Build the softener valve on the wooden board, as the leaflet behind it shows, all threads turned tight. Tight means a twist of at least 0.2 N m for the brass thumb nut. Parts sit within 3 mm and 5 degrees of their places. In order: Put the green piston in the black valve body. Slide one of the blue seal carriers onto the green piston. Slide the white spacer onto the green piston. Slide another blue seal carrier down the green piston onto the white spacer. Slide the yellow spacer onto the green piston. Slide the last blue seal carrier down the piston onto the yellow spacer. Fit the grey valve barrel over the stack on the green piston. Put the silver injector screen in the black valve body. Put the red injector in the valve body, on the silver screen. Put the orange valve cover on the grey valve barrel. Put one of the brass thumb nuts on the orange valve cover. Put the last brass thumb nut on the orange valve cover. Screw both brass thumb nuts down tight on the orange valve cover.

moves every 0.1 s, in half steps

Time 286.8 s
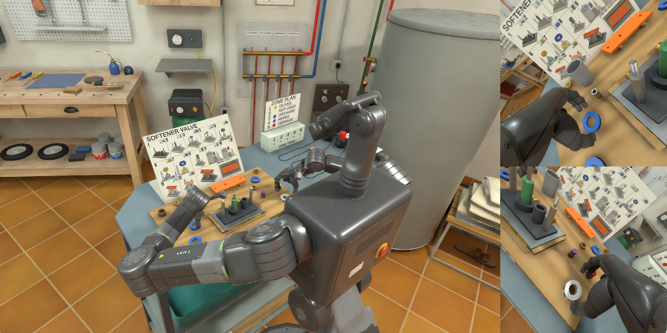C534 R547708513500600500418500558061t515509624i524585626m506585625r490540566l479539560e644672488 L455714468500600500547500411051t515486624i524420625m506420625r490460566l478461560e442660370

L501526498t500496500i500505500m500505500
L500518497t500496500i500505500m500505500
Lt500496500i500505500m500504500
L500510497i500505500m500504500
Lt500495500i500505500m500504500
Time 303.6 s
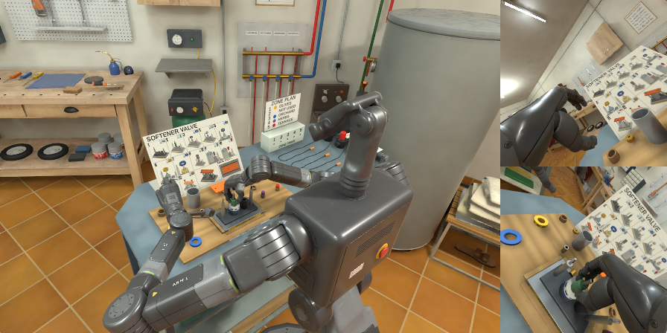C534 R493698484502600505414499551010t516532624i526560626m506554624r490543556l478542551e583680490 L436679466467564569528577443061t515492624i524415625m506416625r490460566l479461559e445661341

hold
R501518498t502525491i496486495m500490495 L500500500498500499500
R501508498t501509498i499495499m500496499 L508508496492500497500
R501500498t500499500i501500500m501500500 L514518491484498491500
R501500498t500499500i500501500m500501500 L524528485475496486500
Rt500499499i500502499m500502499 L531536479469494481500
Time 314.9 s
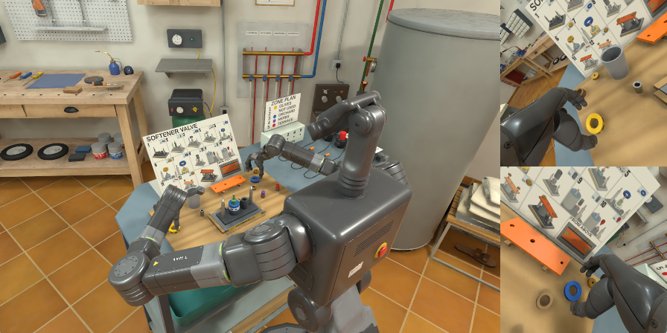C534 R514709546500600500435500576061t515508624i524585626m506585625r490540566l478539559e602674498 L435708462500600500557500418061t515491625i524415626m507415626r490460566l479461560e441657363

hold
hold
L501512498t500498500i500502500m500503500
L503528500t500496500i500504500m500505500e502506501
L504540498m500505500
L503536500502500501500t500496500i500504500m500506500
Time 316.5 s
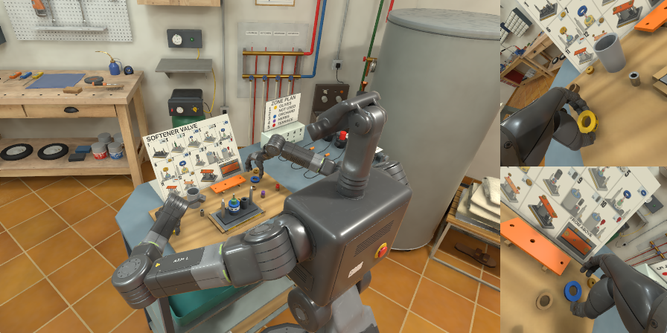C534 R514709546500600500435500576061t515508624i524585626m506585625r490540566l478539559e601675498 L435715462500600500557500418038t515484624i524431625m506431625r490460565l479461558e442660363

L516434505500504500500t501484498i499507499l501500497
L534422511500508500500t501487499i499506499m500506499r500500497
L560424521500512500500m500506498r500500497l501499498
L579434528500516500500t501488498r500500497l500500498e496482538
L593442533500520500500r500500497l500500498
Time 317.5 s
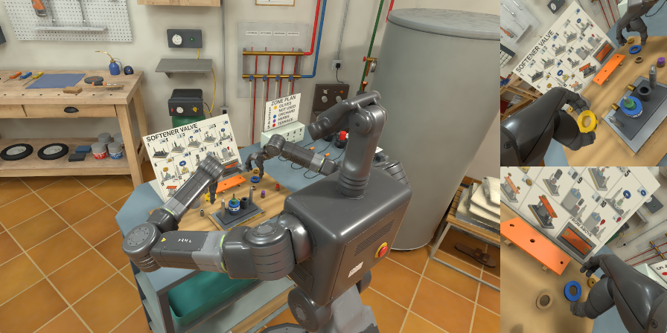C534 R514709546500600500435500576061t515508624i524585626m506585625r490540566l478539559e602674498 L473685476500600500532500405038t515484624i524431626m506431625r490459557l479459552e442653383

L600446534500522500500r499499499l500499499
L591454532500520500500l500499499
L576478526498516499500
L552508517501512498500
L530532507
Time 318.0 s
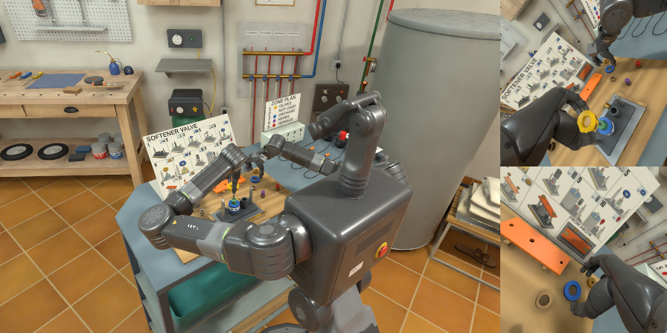C534 R514709546500600500435500576061t515508624i524585626m506585625r490540566l478539559e602674498 L492680483500600500518500402038t515484624i524431626m506431625r490458556l478458551e448651399

L509536502
L501524498500500500500
hold
hold
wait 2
L500498497
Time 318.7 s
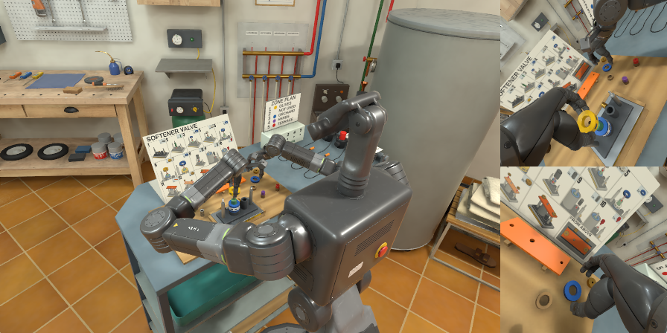C534 R514709546500600500435500576061t515508624i524585626m506585625r490540566l478539559e602674498 L493684483500600500518500402038t515484624i524431626m506431625r490458556l478458551e448654399

L498498496
hold
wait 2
L501500498
L502506501t500488498r500499499
L502522501
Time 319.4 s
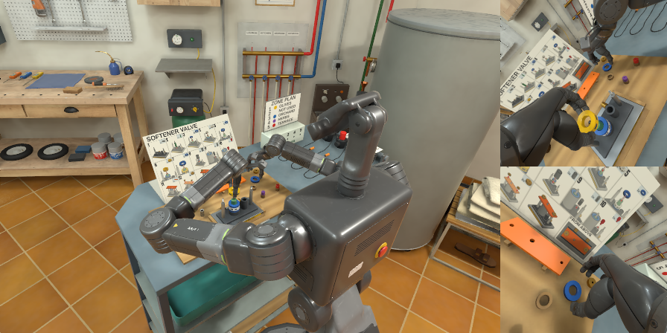C534 R514709546500600500435500576061t515508624i524585626m506585625r490540566l478539559e602674498 L492685483500600500518500402038t515484624i524431626m506431625r490458556l478458551e449654398

L500538500
L500552497
L500554497
L500540497
L501524498e501506496
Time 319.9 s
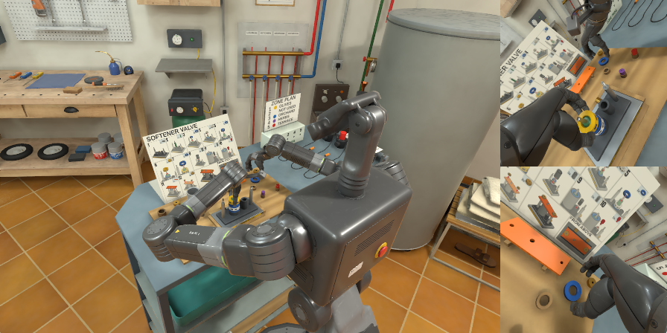C534 R514709546500600500435500576061t515508624i524585626m506585625r490540566l478539559e602674498 L492696484500600500518500402038t514484624i524431626m506431625r490457556l478458551e450660396

L501510498
hold
hold
R501510498t500504500i499498500m500497500 Lt501490499i500504499m500505498
R501524498499502502500t500506500i499495500m500495500 L500496497t500497500i500501500m500502500
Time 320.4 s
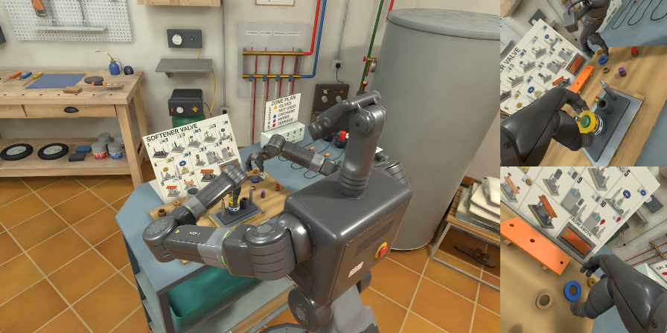C534 R514709546500600500435500576060t515509624i524585626m506584625r490540566l478539559e602675498 L492698484500600500518500402038t514484624i524431626m506431625r490457556l478458551e450660396

R502534497 Lt500501500i500499500m500499500
R504534498t500505500i500495500m500495500 Lt500501500i500499500m500499500
R501524498t500504500i500495500m500495500 L501498498t500502500i500498500m500498500
R501516498t500504500i500495500m500495500 L501494498t500502500i500497500m500497500
R500506497t500504500i500495500m500495500 L501480498t500505500i500493500m500493500r500501501l500501501
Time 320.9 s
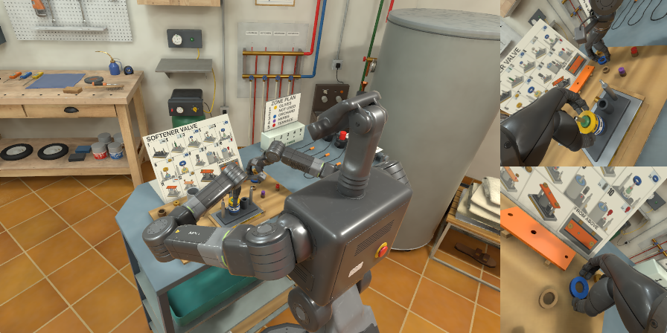C534 R514717546499600500436500577044t515517624i523577626m506576625r490540566l478539559e602677496 L492698484500600500518500402044t514487624i524429626m506428625r490457556l478458551e450660396

Rt500504500i500495500m500496500 L500460497t501509500i500486500m500487500r500501502
Ri500494500m501495500 L489442494506498502500t501512500i500483500m500484500r500502506l501502505
Rt500504500i500494500m501495500 L476434489512496504500t501508500m500488500r500501505l501501504
Rt501500500i500494500m500501500 L455444480518494506500t500502500
R501500496i500496500 L439462474526492509500r500500502l501501503
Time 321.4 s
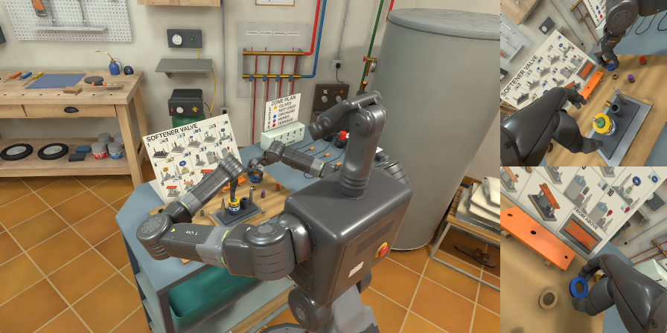C534 R514717546499600500436499577039t515517625i524572626m507571626r490540566l478539559e602677496 L488685482497600508520508402073t515499624i524410626m506410625r490459561l479460555e446655393

R500480490t500507499i500496499m500497499r500500499 L425476470533490510500t500498500r500500502
R496456479500496500500t500514498i499494498m500493498r500500497l501501498 L422484468536490510500r500500502l500501502
R485434453500492500500t501519497i499492498m500491498 L418486465536490512500r500500502l500500502e479504396
R476434426501488498500r500500497l501501497e494488508 L420486466536490512500r500500502
R469438409501486498500i499491498r500500497e486490505 L420486466536490512500r500500502
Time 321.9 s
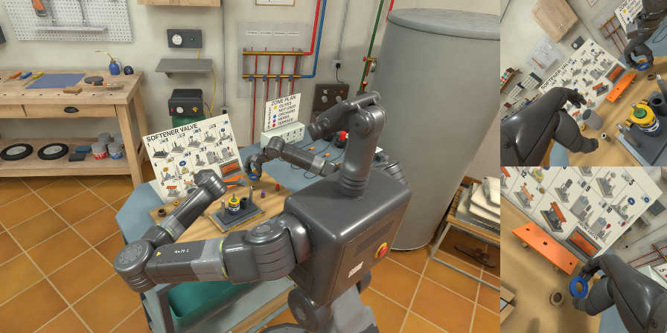C534 R511707538500600500433500574037t515519624i524571626m506571625r490540563l479540557e602676497 L467680476486592536526539412072t515497624i524410626m506410625r490459565l479461559e441656368

R468440407500486500500r500500497l500500498 L419486468537490511500
R467444404497486500500r500500497l500500498 L419488468537490511500
R467444404498486499500 L420488469534490511500
R467442404500484500500r500500497l500501498 L420488469534488511500
R468442407500484500500 L423490472534488511500
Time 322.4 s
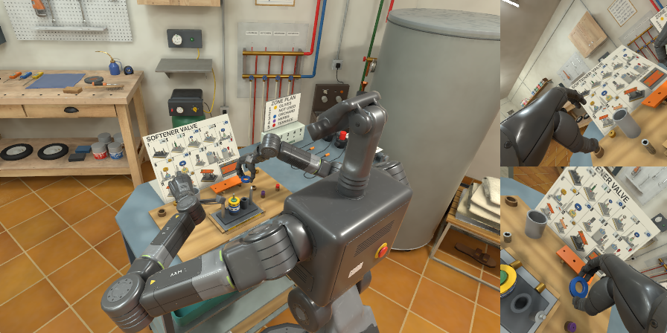C534 R503692514500600501424499565037t515519625i524571626m506570625r490540559l479540554e595674497 L445676469473575561528566431072t515497624i524410626m506410625r490459566l479461559e443659347

R469442406498484499500r500501498l500501498 L441506478527492511500
R469442406498486499500 L464520485518496506500
R469444409500486500500 L485518493509498504500
R471452413499486502500t502517497r499501499l500501499 L497506498503498502500
R478478430499488502500
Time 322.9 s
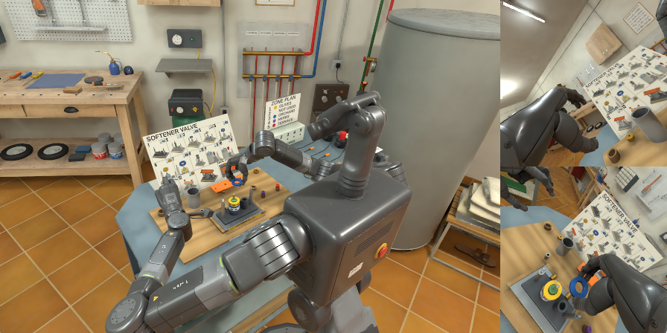C534 R494679490500600500416500554037t515519625i524571626m506570625r490541557l478541552e580671495 L436679466467564569527577442072t515497624i524410626m506410625r490459566l479461559e447664340

R486508449500492500500
R495528474500496500500r500501499e498512493
R500536490
R503524500
R503510500
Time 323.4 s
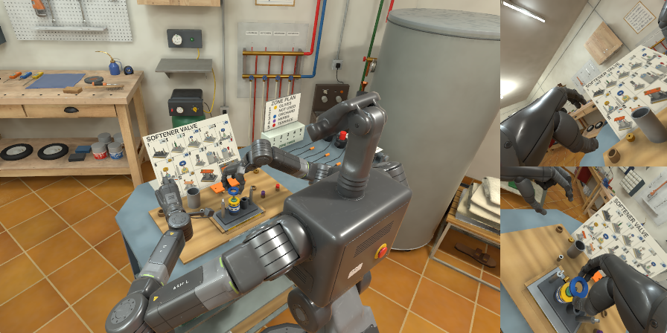C534 R492684483500600500414500551037t515519625i524571626m506570625r490543556l478542551e579674493 L436679466467564569527577442072t515497624i524410626m506410625r490459566l479461559e447664340

hold
R503498500 L503498500
hold
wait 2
R504498501 L506496502
hold
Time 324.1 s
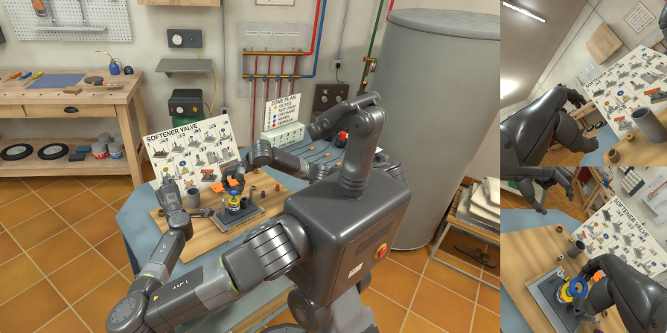C534 R492684483500600500414500551037t515519625i524571626m506570625r490543556l478542551e579674493 L436679466467564569527577442072t515497624i524410626m506410625r490459566l479461559e447664340

hold
hold
R503498500501500498500 L503498500
R504500501504500498500
R504510501505500496500
R504524501505500496500
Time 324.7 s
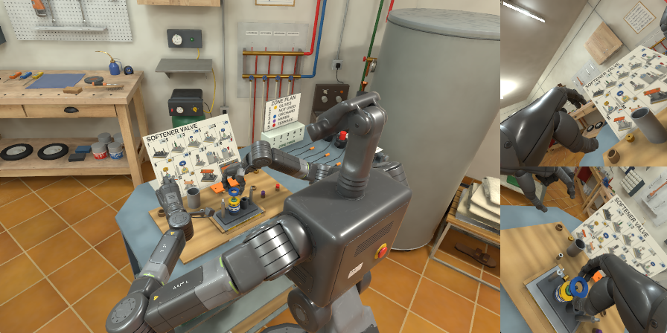C534 R492686484502600503414500551037t515519625i524571626m506570625r490543556l478542551e579674493 L436679466467564569527577442072t515497624i524410626m506410625r490459566l479461559e447664341

R504538498
R504544498
R503534500
R503520500
hold
